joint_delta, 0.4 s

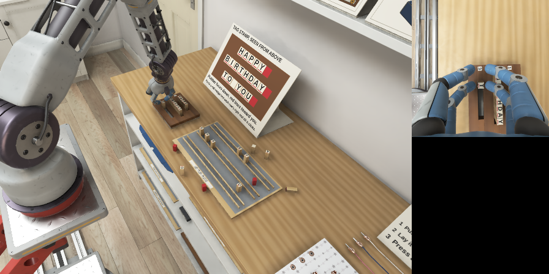R joints -31 54 108 89 20 -56, 668 377 64, 7 43 -90, 100 0 8, 17, tips 18 -17 147, 18 16 146, -18 17 147, -18 -17 147. Torso joints 540. Base. Camera 294 -554 834, 38 59 -72, 85 -53 1

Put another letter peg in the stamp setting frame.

R537470521356543568504t500498500i500502500m500501500r500498500 B500500500
